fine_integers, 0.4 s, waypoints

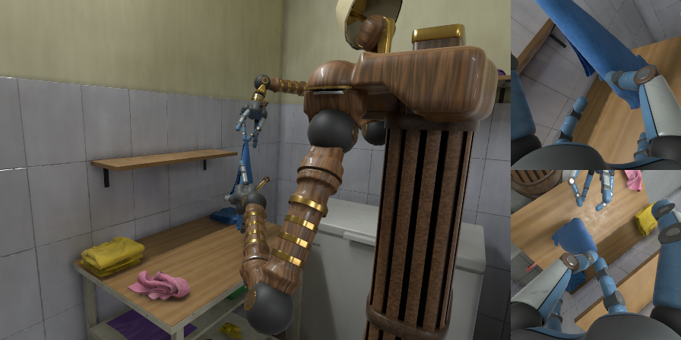R 641 -127 499, 0 40 -91, 97 23 10, 0, tips 0 -10 181, 116 0 177, 0 7 183, -116 0 177. L 568 0 251, 72 -67 -18, -68 -74 0, 50, tips 0 35 179, 146 0 157, 0 -35 179, -146 0 158. Base. Camera -207 993 592, 57 -80 -17, -81 -58 3
64084,-12708,49926,-17458,-22474,-4726,0,0,-972,18106,11571,14,17706,-8,745,18271,-11555,26,17720,56774,44,25140,19655,-7656,16369,5000,0,3498,17904,14598,0,15742,21,-3462,17877,-14595,35,15750,0,0,0

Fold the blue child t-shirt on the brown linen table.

64002,-12772,49887,-17427,-22514,-4697,0,0,346,17387,11636,13,17638,-4,-1162,17285,-11602,25,17650,56766,4,25134,19654,-7657,16373,5000,0,3486,17900,14605,0,15737,29,-3468,17872,-14588,36,15758,-4,-23,-2
